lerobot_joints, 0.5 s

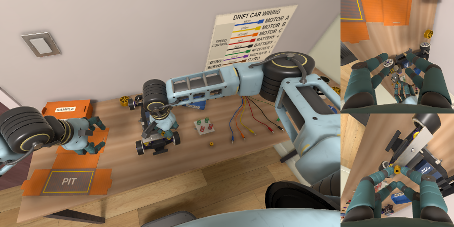R joints 84 31 -101 107 -107 85 -139, 434 -99 136, 11 -14 -98, 79 61 0, 11, tips 19 -13 130, 19 14 130, -19 4 131, -19 -7 131. L joints 43 56 -51 132 -124 80 48, 436 134 202, 37 -27 -89, 87 -23 43, 36, tips 19 26 131, 19 -26 131, -19 -26 131, -19 26 131. Torso joints 765. Base. Head -17 53. Camera 125 -21 657, 58 -18 -80, -29 -96 0
{"right_j1.pos": 83.5, "right_j2.pos": 30.9, "right_j3.pos": -100.6, "right_j4.pos": 107.1, "right_j5.pos": -107.4, "right_j6.pos": 85.0, "right_j7.pos": -138.7, "right_grip.pos": 9, "right_thumb_x.pos": 18.6, "right_thumb_y.pos": -13.0, "right_thumb_z.pos": 130.3, "right_index_x.pos": 18.6, "right_index_y.pos": 13.7, "right_index_z.pos": 130.4, "right_middle_x.pos": -18.6, "right_middle_y.pos": 4.4, "right_middle_z.pos": 130.7, "right_ring_x.pos": -18.6, "right_ring_y.pos": -6.8, "right_ring_z.pos": 130.5, "left_j1.pos": 42.6, "left_j2.pos": 55.6, "left_j3.pos": -51.4, "left_j4.pos": 131.6, "left_j5.pos": -123.8, "left_j6.pos": 79.8, "left_j7.pos": 47.5, "left_grip.pos": 32, "left_thumb_x.pos": 18.6, "left_thumb_y.pos": 26.1, "left_thumb_z.pos": 131.1, "left_index_x.pos": 18.6, "left_index_y.pos": -26.2, "left_index_z.pos": 131.0, "left_middle_x.pos": -18.6, "left_middle_y.pos": -25.9, "left_middle_z.pos": 131.3, "left_ring_x.pos": -18.6, "left_ring_y.pos": 25.9, "left_ring_z.pos": 131.0, "t1.pos": 764.6, "forward.pos": 0.0, "left.pos": 0.0, "turn_left.pos": 0.0, "pan.pos": -17.1, "tilt.pos": 52.7}

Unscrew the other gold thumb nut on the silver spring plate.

{"right_j1.pos": 85.0, "right_j2.pos": 32.4, "right_j3.pos": -101.9, "right_j4.pos": 109.2, "right_j5.pos": -108.6, "right_j6.pos": 81.2, "right_j7.pos": -158.5, "right_grip.pos": 0, "right_thumb_x.pos": 18.4, "right_thumb_y.pos": -5.5, "right_thumb_z.pos": 128.0, "right_index_x.pos": 18.6, "right_index_y.pos": 1.5, "right_index_z.pos": 125.5, "right_middle_x.pos": -18.6, "right_middle_y.pos": -8.4, "right_middle_z.pos": 124.3, "right_ring_x.pos": -18.6, "right_ring_y.pos": 5.4, "right_ring_z.pos": 125.1, "left_j1.pos": 42.6, "left_j2.pos": 55.6, "left_j3.pos": -51.4, "left_j4.pos": 131.6, "left_j5.pos": -123.9, "left_j6.pos": 79.8, "left_j7.pos": 47.6, "left_grip.pos": 32, "left_thumb_x.pos": 18.6, "left_thumb_y.pos": 26.3, "left_thumb_z.pos": 131.1, "left_index_x.pos": 18.6, "left_index_y.pos": -26.5, "left_index_z.pos": 131.4, "left_middle_x.pos": -18.6, "left_middle_y.pos": -26.3, "left_middle_z.pos": 131.4, "left_ring_x.pos": -18.6, "left_ring_y.pos": 26.2, "left_ring_z.pos": 131.4, "t1.pos": 764.7, "forward.pos": 0.0, "left.pos": 0.0, "turn_left.pos": 0.0, "pan.pos": -17.1, "tilt.pos": 52.7}
